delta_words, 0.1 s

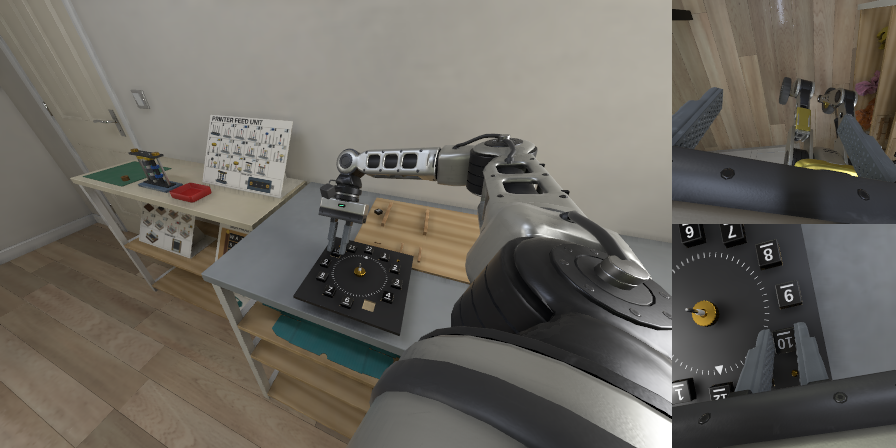R 2 366 429, -18 87 -47, -93 0 37, 21. L -425 110 -88, 0 100 0, 66 0 75, 110. Base. Head -49 34. Camera 428, 0 57 82, 100 0 0

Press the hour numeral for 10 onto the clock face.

R down 7 tipaway 0 close 21 L right 0 B500500500
